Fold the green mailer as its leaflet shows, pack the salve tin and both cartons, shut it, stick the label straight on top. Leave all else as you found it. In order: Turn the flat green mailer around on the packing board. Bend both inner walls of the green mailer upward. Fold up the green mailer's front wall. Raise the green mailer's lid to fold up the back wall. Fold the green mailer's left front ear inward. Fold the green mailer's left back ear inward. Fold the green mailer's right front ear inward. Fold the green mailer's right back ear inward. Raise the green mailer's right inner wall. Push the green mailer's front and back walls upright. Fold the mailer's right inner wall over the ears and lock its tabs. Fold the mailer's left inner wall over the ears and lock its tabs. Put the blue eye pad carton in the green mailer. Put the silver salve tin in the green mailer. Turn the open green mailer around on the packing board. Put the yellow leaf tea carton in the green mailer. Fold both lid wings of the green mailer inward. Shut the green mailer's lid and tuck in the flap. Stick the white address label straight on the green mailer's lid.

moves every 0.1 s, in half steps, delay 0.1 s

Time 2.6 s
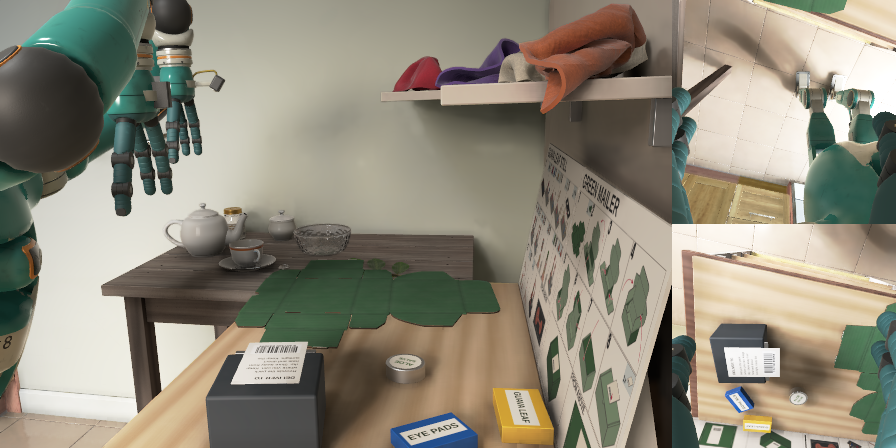C512 R439532433500600500498500600126t500425646i512574647m488574647e444505366 L431525520501600500502500400126t500575645i512426647m488426647e399503577

B505529497
B506531496
B507533495
B507535495
R502500501 B507537496
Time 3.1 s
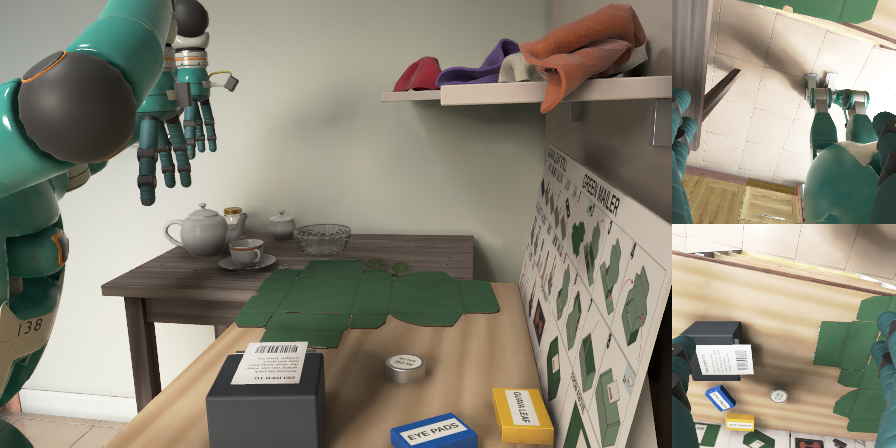C512 R442532449500600500499500600126t500425646i512574647m488574647e445505381 L435525536501600500500500400126t500575645i512426647m488426647e403503592

B507538496
B508538495
B508538495
B507538495
B507538496
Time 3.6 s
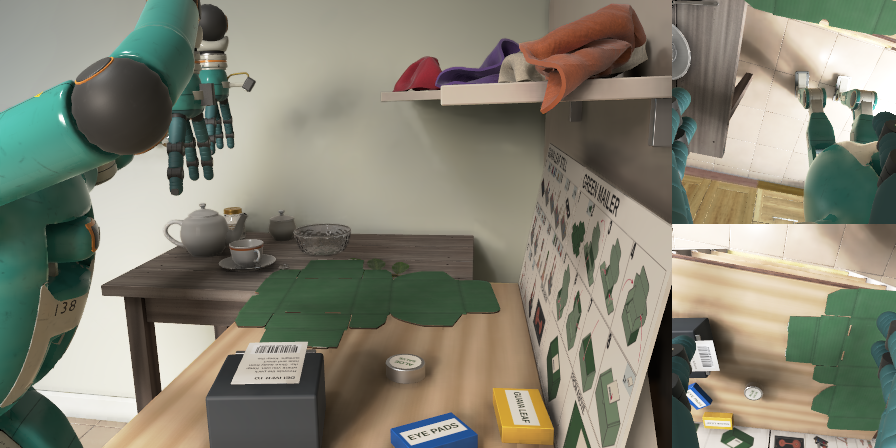C512 R446532468500600500501500600126t500425646i512574647m488574647e448505400 L440525555501600500499500400126t500575645i512426647m488426647e410503612

B507537496
B507535496
B507534495
B507532496
B506530496
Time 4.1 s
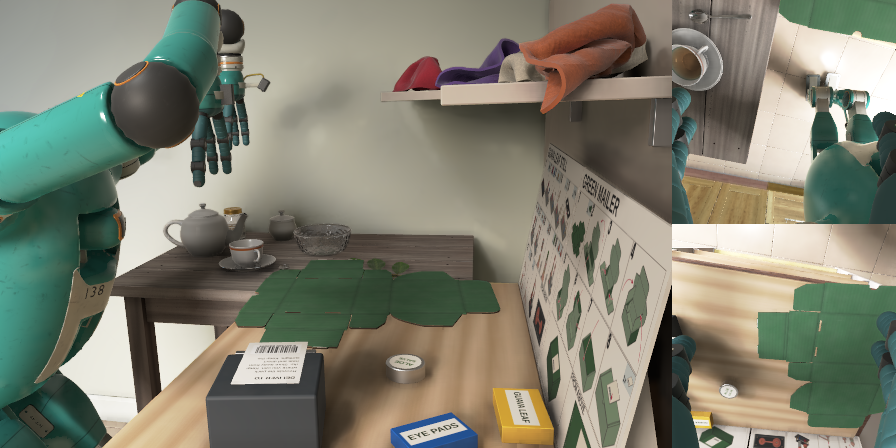C512 R449532485500600500503500600126t500425646i512574647m488574647e450505418 L445525572501600500497500400126t500575645i512426647m488426647e416503631

B505527497
B504525497
B504522497
B504518497
B503515498
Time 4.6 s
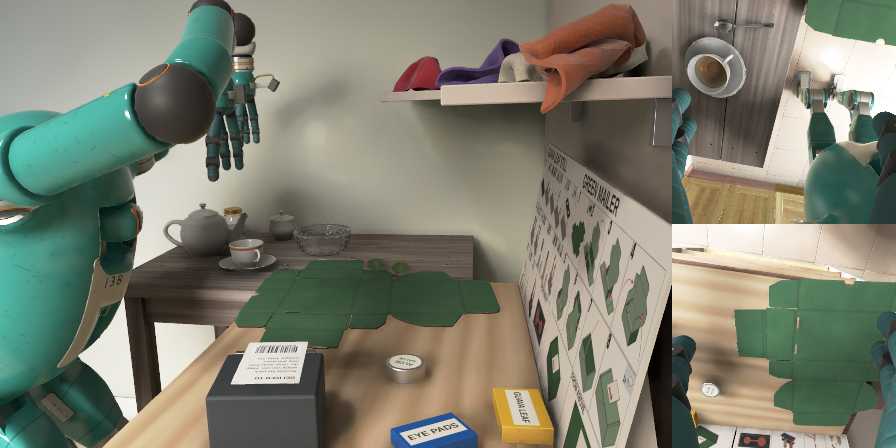C512 R452532499500600499504501600126t500425646i512574647m488574647e452505431 L449525586501600500496500400126t500575645i512426647m488426647e421503645

B502512499
B502508499
hold
hold
hold
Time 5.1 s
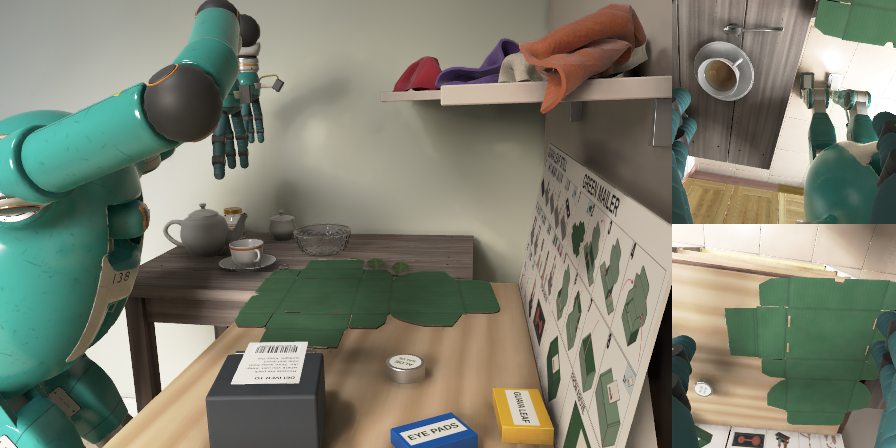C512 R454532504500600499504501600126t500425646i512574647m488574647e453505436 L451525590501600500495500400126t500575645i512426647m488426647e423503650

hold
hold
hold
hold
hold
E491505
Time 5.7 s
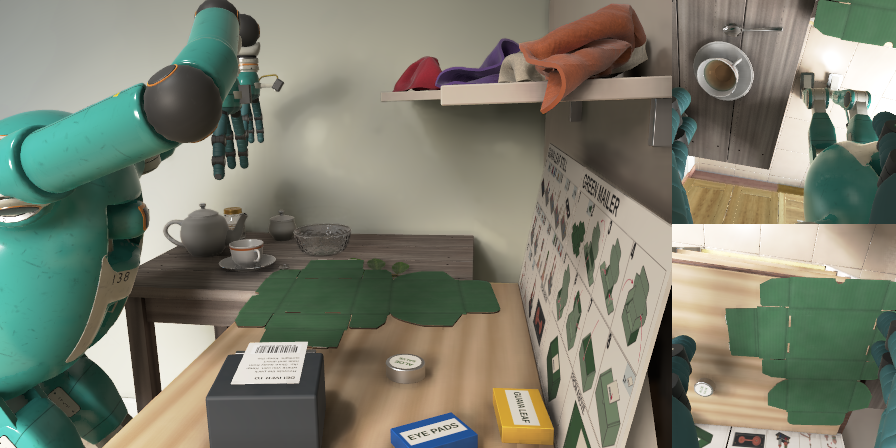C512 R454532503500600500504500600126t500425646i512574647m488574647e453505436 L451525590501600500495500400126t500575645i512426647m488426647e423503650

E468520
E437539
E414554
E410557
E428545
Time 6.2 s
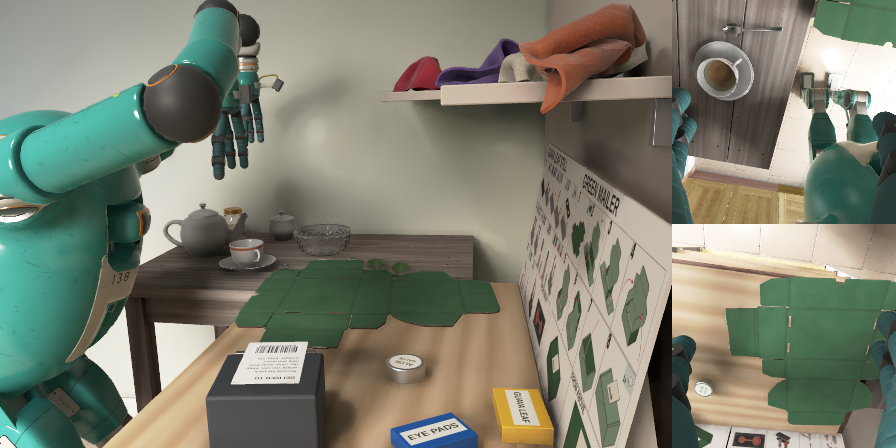C512 R453532503500600500504500600126t500425646i512574647m488574647e453505436 L451525590501600500495500400126t500575645i512426647m488426647e423503650

hold
hold
hold
hold
hold
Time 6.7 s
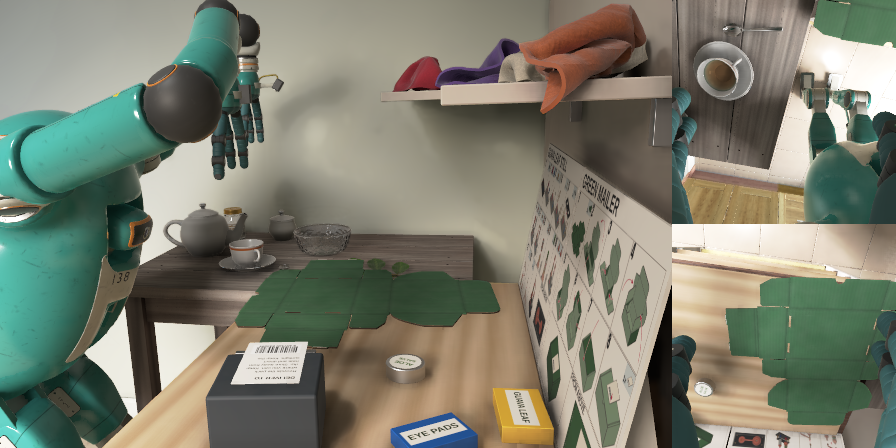C512 R453532503500600500504500600126t500425646i512574647m488574647e453505436 L451525590501600500495500400126t500575645i512426647m488426647e423503650

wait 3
R502502502502500500500
R505506507504502499500
R508510511506504499500
R511512517510506500500
R515516520512506500500
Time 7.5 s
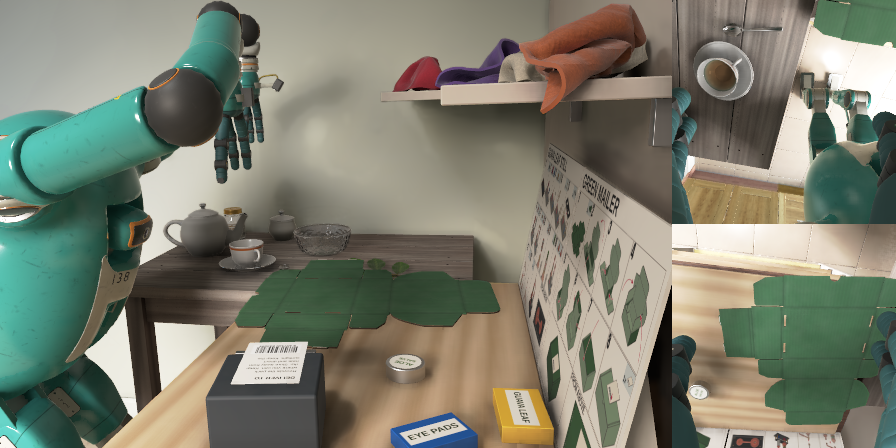C512 R454533504500600502506498600126t500425646i512574647m488574647e454506436 L451525590501600500495500400126t500575645i512426647m488426647e423503650

R520518523514508498500
R525522529518510497500
R527524534522510499500e500522488
R532526536524512498500
R536528537526514496500
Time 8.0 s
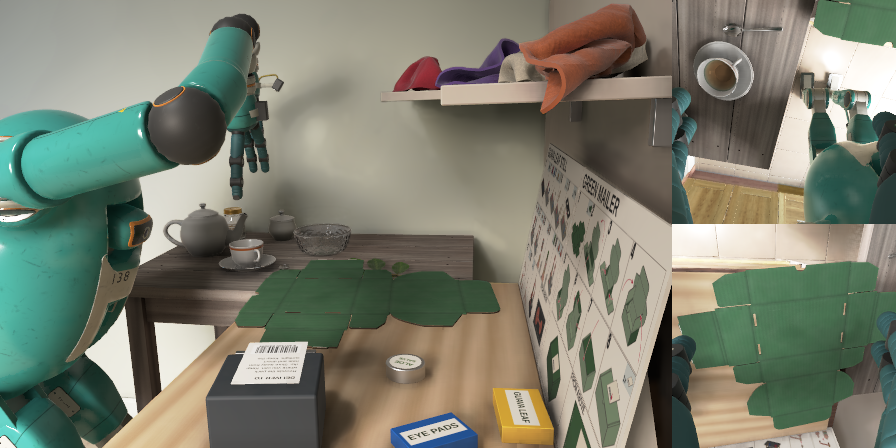C512 R461539513502598519515480597126t500425646i512574647m488574647e455512435 L451525590501600500495500400126t500575645i512426647m488426647e423503650

R538530541528514496500
R543528542532514495500
R549528541533516493500e498540484
R551528541533516493500e495538481
R553526541535516493500e496544484
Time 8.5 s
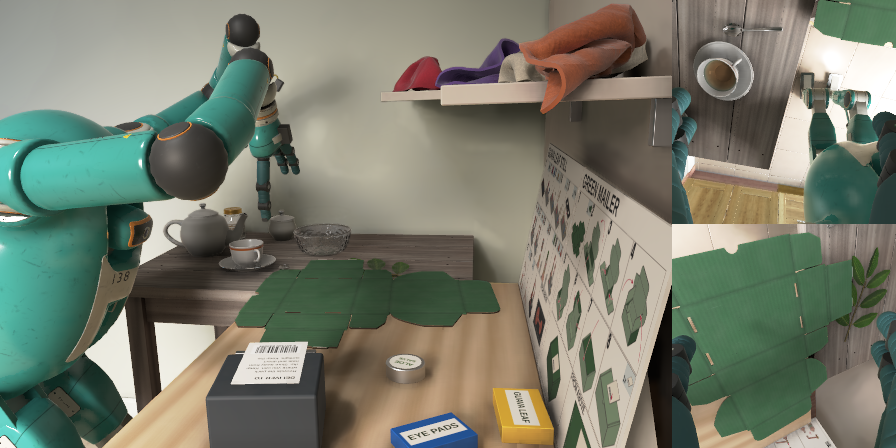C512 R473547525511589545526454585126t500425646i512574647m488574647e455522431 L451525590501600500495500400126t500575645i512426647m488426647e423503650

R556524538537518490500e493552483
R557524532539516488500e489556481
R557520528541514488500e487556482
R554520524540514486500e485556480
R551520519540514486500e481558479
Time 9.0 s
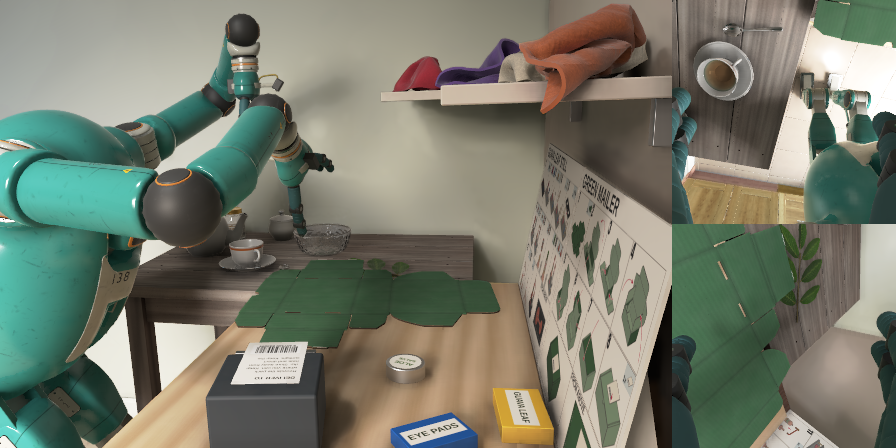C512 R489553535526566570531425559126t500425646i512574647m488574647e453536427 L451525590501600500495500400126t500575645i512426647m488426647e423503650

R544514512540512484500e477558479
R537514505540510482500e472560478
R528512500541508480500e470562478
R519512495541506480500e466562479
R507512491539502478500e463560479
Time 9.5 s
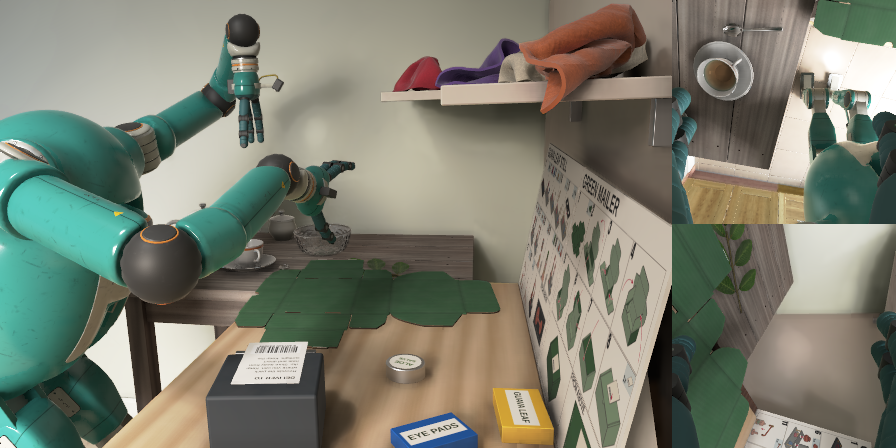C512 R499556538542530586521405523126t500425646i512574647m488574647e446552422 L451525590501600500495500400126t500575645i512426647m488426647e423503650

R492508485539500476500e459558480
R481504481539498474500e457556480
R476492473536494470500
R473472468533492465500
R472450462530488459500e473516482
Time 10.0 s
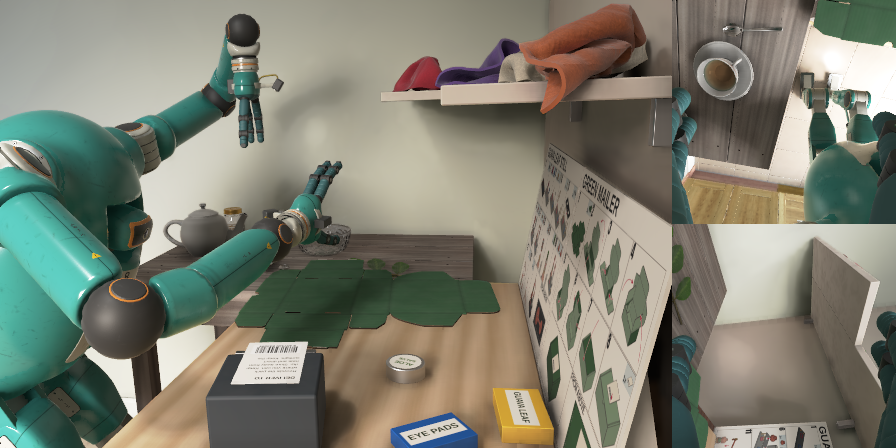C512 R495555532541489590497401489126t500425646i512574647m488574647e435566416 L451525590501600500495500400126t500575645i512426647m488426647e423503650

R470434460525482452500e485498484
R461428467516474445500e500480488
R443434494503464441500e522464501
R423462538490452445500e548452521
R416494573479448455500e563446543
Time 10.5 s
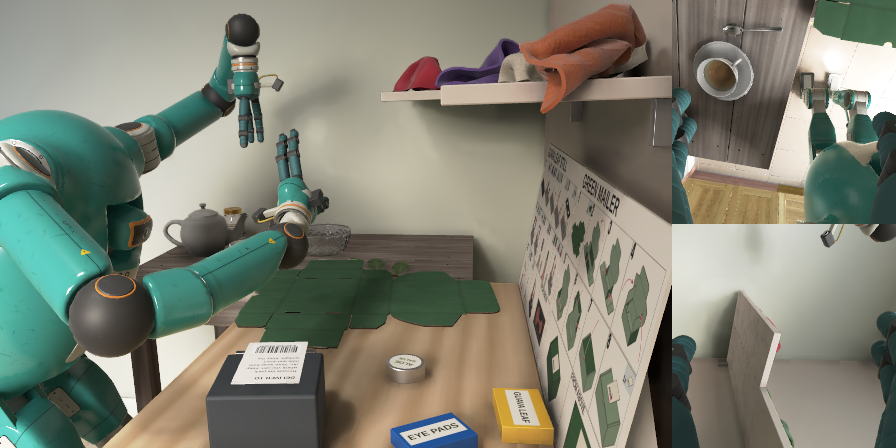C512 R482538527505464593458415469126t500425646i512574647m488574647e434564412 L451525590501600500495500400126t500575645i512426647m488426647e423503650

R418518585472452464500
R421532579469454468500
R425544564465456469500
R431550551463460467500
R441558535461462467500
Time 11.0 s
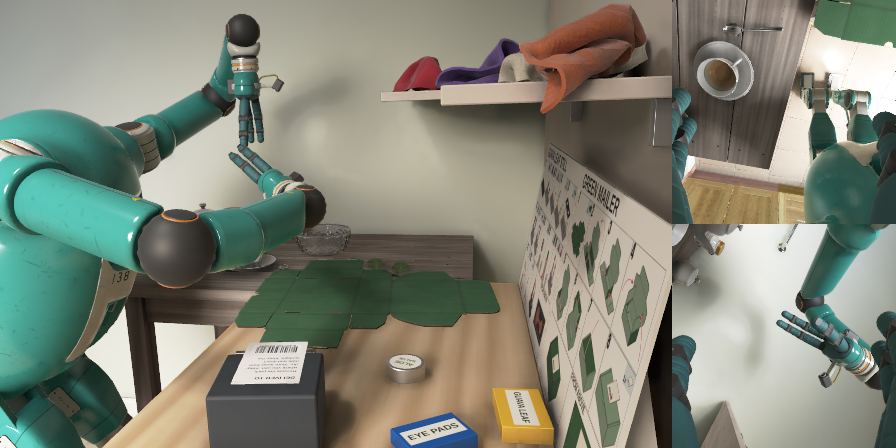C512 R459546546456496590445423469126t500425646i512574647m488574647e450548426 L451525590500600500495500400126t500575645i512426647m488426647e423503650

R453562521457464468500
R465564507453468471500e528416554
R477564495451472471500e522414555
R489562483451474471500e514418553
R504558471451478471500e508422551
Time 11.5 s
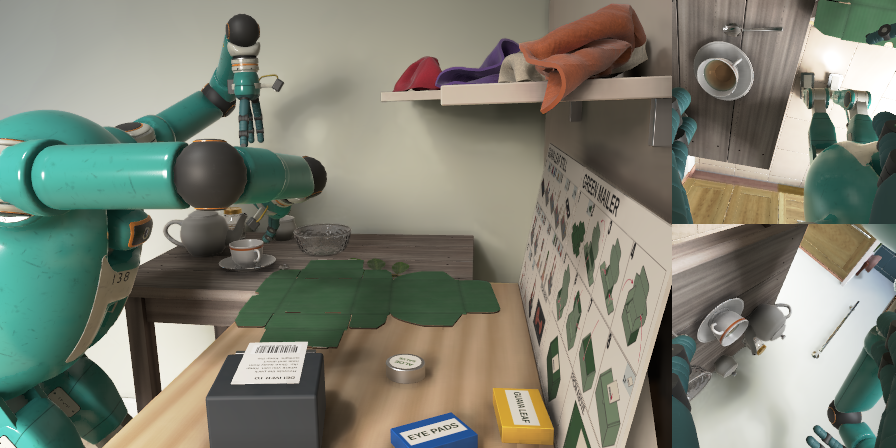C512 R449565548437545563432430481126t500425646i512574647m488574647e459528441 L451525590500600500495500400126t500575645i512426647m488426647e423503650

R515550463451484471500e501422548
R526542458451488471500e497428545
R534530455453490471500e492430544
R541522449453492473500e488436542
R545510447455494472500e486438543
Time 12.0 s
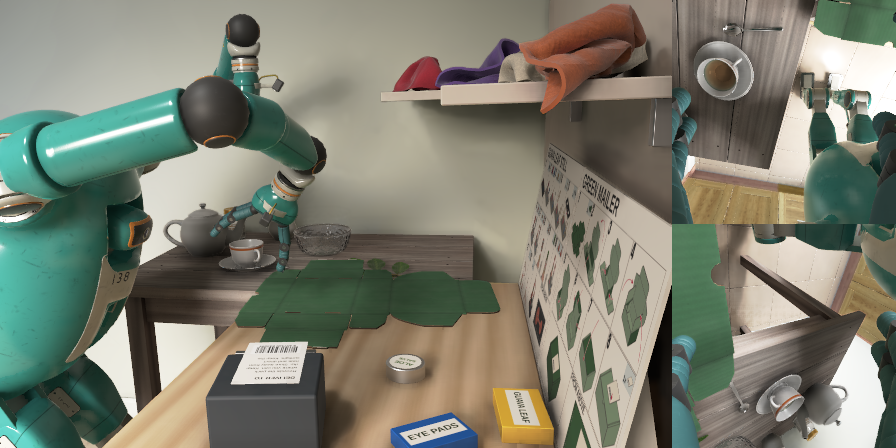C512 R454577537446578530417444498126t500425646i512574647m488574647e459508454 L451525590500600500495500400126t500575645i512426647m488426647e423503650

R547502448459496472500e484442539
R549494448461498471500e479442534
R547492447464500473500e478448532
R545490447466500475500
R539490450466498477500
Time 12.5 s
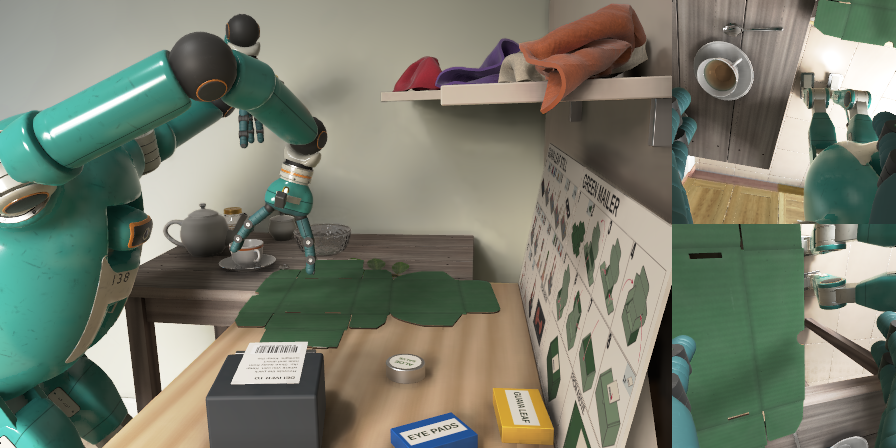C512 R469577520470595492405471514126t500425646i512574647m488574647e454493464 L451525590501600500495500400126t500575645i512426647m488426647e423503650

R533494451468496478500
R528496455473496482500e485474524
R521496463478496487500e485476524
R516498469482496489500
R512500474484496490500
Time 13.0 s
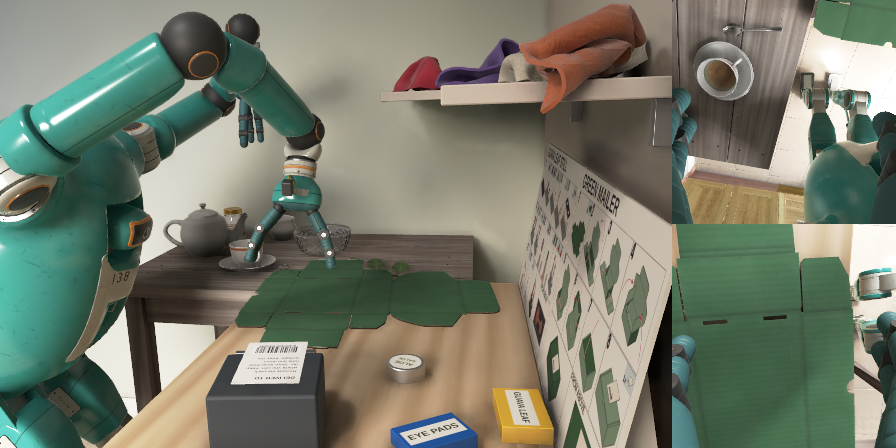C512 R477575507487594467402491515126t500425646i512574647m488574647e450485470 L451525590501600500495500400126t500575645i512426647m488426647e423503650

R511498480489498494500
R508498487493500497500
R503498493496500499500
hold
hold
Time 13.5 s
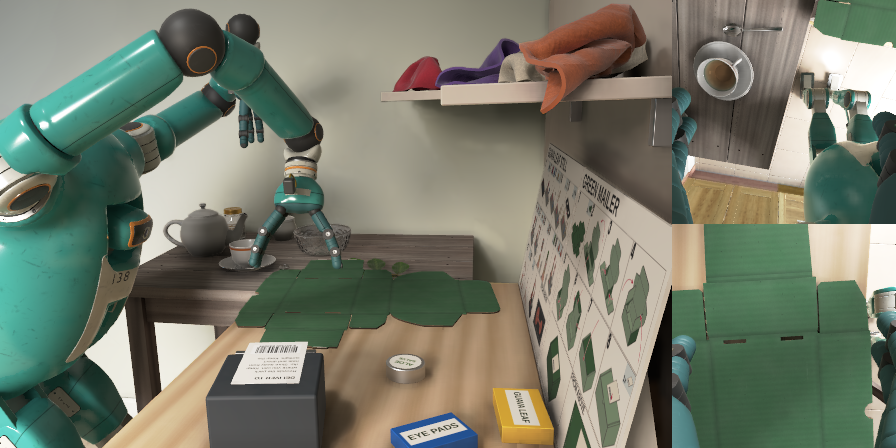C512 R479575503491591460401497514126t500425646i512574647m488574647e449484472 L451525590501600500495500400126t500575645i512426647m488426647e423503650

hold
R498526488
R496552474
R496570472
R497574478
R498564486
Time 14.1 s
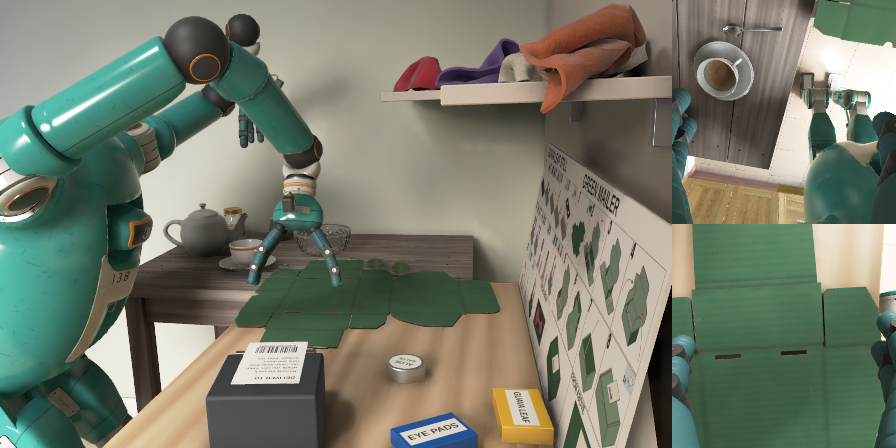C512 R479584499491591460401497514126t500425646i512574647m488574647e452488471 L451525590501600500495500400126t500575645i512426647m488426647e423503650

R499548496
R500532500
R500522500
R500518500e501506510
R498522500
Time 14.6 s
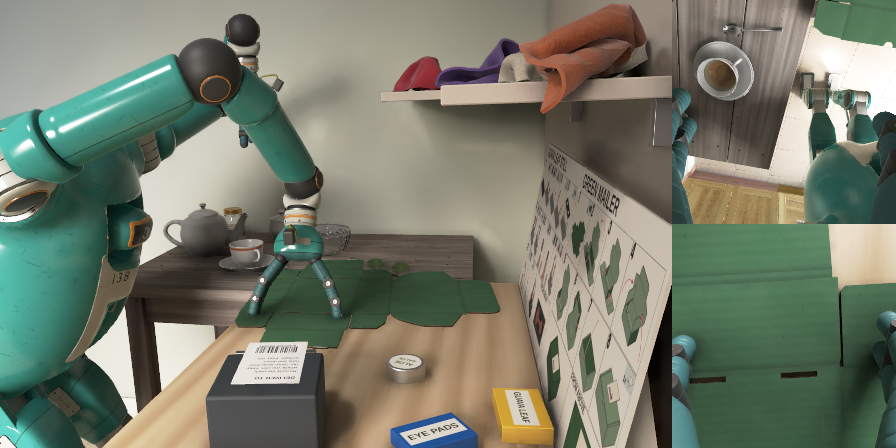C512 R479596497491591460401497514126t500425646i512574647m488575646e455494472 L450525590501600500495500400126t500575645i512426647m488426647e423503650

R498524500
hold
Rm500498501
hold
R500524498500496500500
R513524494500486500500m500497501
R529522490500472500500m500496502
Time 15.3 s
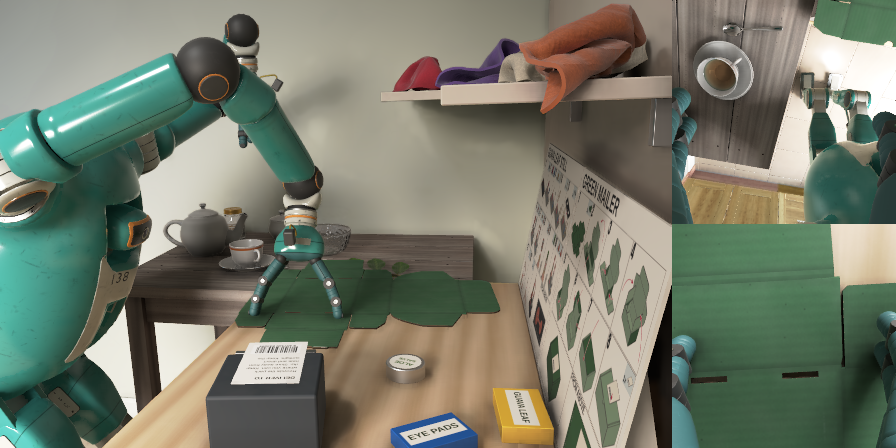C512 R479596497492591460401497513126t500425645i512574647m488576646e455494472 L450525590501600500495500400126t500575645i512426647m488426647e423503650

R540520486500464502500m500493503
R544520485499462504500m500489505
R545518489499464504500m500487506
R545518491499464504500m500485506
R545518493499464504500m500483507
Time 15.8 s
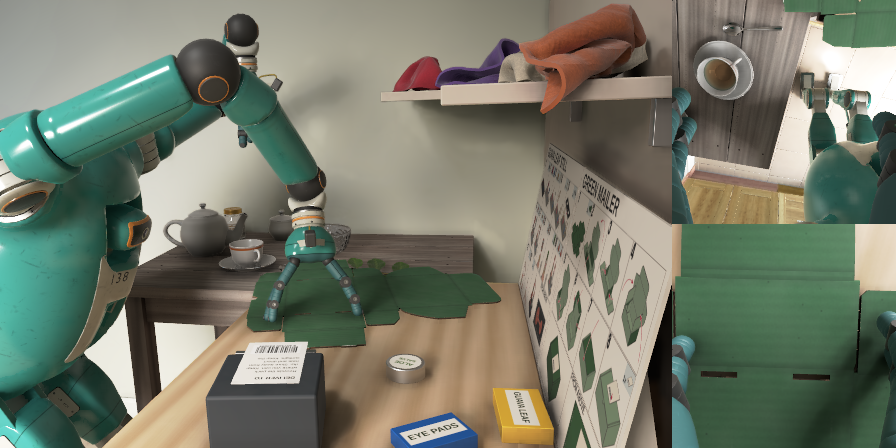C512 R488596495505591460401499486126t500424645i512574647m488582643e455495471 L450525590501600500495500400126t500575645i512426647m488426647e423503650

R546518495499464504500m500482507
R546518499498464502500m500481507
R547518501498462502500t500502501m500480507
R545518505500462502500m500478508
R546518507500464502500m500477508
